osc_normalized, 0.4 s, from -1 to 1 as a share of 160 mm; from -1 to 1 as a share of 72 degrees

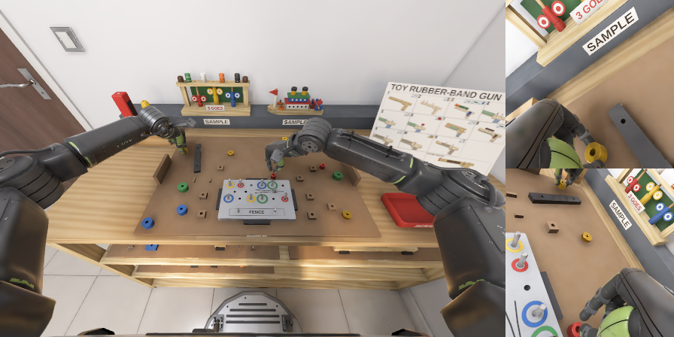R 516 -71 63, 1 0 -100, 80 60 1, 0, tips 13 39 123, 19 56 126, 6 44 68, -10 41 60, -21 40 55. L 657 294 35, -1 1 -100, -99 -12 1, 8, tips 16 -32 124, 15 -65 125, 6 -45 63, -10 -43 56, -22 -42 51. Base. Head 0 46. Camera 104 1 493, 69 0 -72, 0 -100 0

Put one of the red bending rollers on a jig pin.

[0.033, -0.035, -0.033, -0.003, 0.002, 0.186, 0.61, 0.006, -0.037, -0.001, -0.012, 0.035, -0.008, 0.000, 0.001, 0.014, 0.000, -0.001, 0.010, -0.002, 0.002, 0.009, -0.196, -0.230, 0.254, -0.001, -0.003, -0.057, 1.00, 0.000, 0.000, 0.000, 0.000, 0.000, 0.000, 0.000, 0.000, 0.000, 0.000, 0.000, 0.000, 0.000, 0.000, 0.000, 0.000, 0.000, 0.000, 0.000, 0.000]
